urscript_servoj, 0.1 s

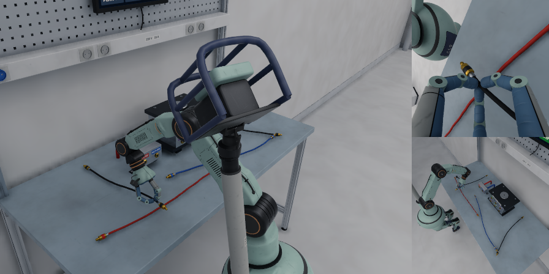R joints -3 29 89 4 86 6, 379 38 57, -57 5 -82, 81 -7 -58, 7, tips 0 -13 132, 10 3 133, -9 3 133. Torso joints 201. Base. Camera -363 863 1009, 46 -73 -51, -83 -55 4
servoj([-0.0460, 0.5118, 1.5544, 0.0736, 1.5045, 0.1100])
rq_move(243)
set_thumb([0.000, -0.013, 0.132])
set_index([0.010, 0.003, 0.133])
set_middle([-0.009, 0.003, 0.133])
set_torso([0.201])
set_base([0.000, 0.000, 0.0000])

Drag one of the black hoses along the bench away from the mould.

servoj([-0.1233, 0.4774, 1.5786, 0.1256, 1.5089, 0.2174])
rq_move(255)
set_thumb([0.000, -0.010, 0.129])
set_index([0.001, 0.001, 0.127])
set_middle([0.001, -0.001, 0.127])
